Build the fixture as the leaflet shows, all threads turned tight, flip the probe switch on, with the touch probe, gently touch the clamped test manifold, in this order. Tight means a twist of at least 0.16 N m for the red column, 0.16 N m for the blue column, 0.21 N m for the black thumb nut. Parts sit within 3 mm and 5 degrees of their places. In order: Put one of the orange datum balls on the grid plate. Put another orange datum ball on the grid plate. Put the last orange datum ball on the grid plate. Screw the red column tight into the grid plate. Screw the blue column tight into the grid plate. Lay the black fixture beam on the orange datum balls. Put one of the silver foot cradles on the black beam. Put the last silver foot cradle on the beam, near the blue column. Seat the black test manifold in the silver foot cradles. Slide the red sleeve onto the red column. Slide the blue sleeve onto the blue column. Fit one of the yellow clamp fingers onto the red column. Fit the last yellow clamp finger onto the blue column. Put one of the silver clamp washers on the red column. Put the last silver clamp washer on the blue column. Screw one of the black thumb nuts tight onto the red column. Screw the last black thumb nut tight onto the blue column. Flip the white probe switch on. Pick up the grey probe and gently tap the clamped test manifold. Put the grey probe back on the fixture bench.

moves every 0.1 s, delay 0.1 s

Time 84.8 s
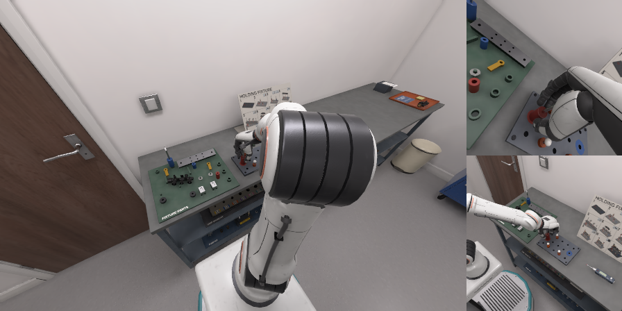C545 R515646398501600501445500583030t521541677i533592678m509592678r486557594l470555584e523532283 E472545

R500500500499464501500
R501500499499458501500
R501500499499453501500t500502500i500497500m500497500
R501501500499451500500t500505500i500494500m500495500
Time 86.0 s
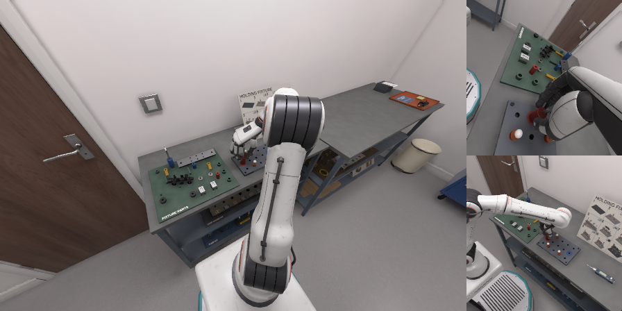C545 R515646398500600500402500482019t522544676i534584678m509584678r486557592l470555583e529541315 E472545

R500499499500538499500t501518495i498490497m500491496r500500496l501501496
R500499498500547500500t502520494i498489496m500490496r500500496l501501496
R501499498501549500500t502523493i498488496m500489495r500500496
R501500498502546499500t503526492i497487496m499488495r500501496l500501497
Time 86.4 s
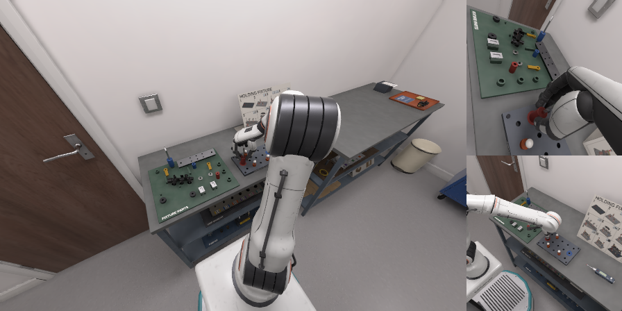C545 R515646398500600498411500546018t521545676i534583678m509584678r486557586l471556578e527535299 E472545

R500500498502542499500i497487495r499501496l500501497
R500500498501536499500r499501496l500501497
R500500498501528499500r499501497l500501497
R500500498502522499500
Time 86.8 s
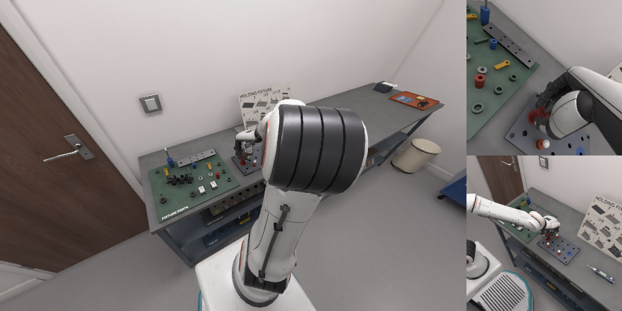C545 R515646398499600499448501585017t521545676i534583678m508584678r486558582l470558574e523532284 E472545

R500500498501520499500r500502498l500501498
R500500498500520499500
R500500499500518499500
R500500499500516499500i497486495m500487494r499502499
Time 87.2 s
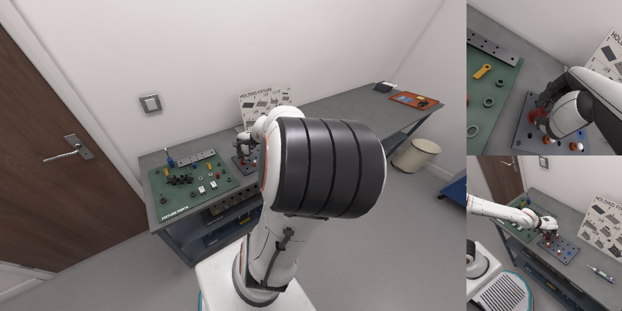C545 R515646398499600499472500596017t521545676i534584678m508585678r486559580l469559572e522531279 E472545

R500500499500514499500
R500500499500513499500
R500500499500513499500
R500500499500514499500
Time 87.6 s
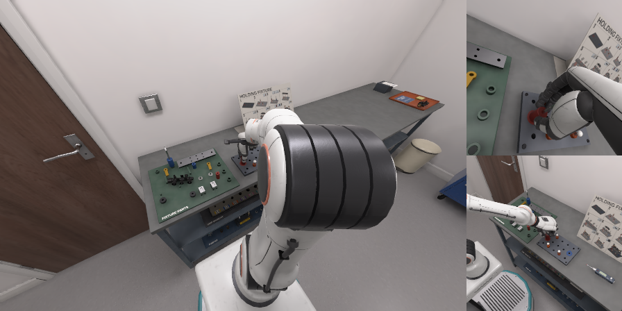C545 R515646398499600500497500600018t521545676i534584678m509584678r485561580l469559572e522531275 E472545

R499500498500514499500
R499500498500514499500
R500500499499516500500
R500500499499517500500
